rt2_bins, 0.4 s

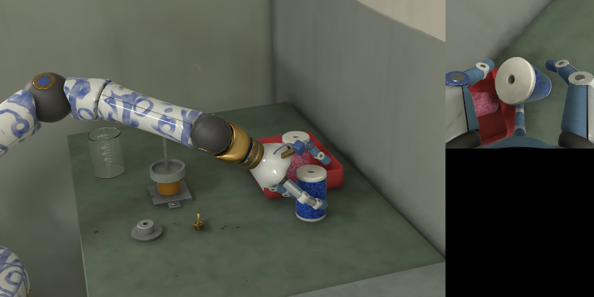R 790 196 63, 78 20 -59, -47 -43 -77, 96, tips 0 -56 147, 49 29 147, -49 28 147. Camera 600 -927 706, 1 90 -44, 100 -4 -5

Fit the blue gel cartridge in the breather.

0 128 128 128 128 128 128 100 128 131 128 123 125 128 132 126 128
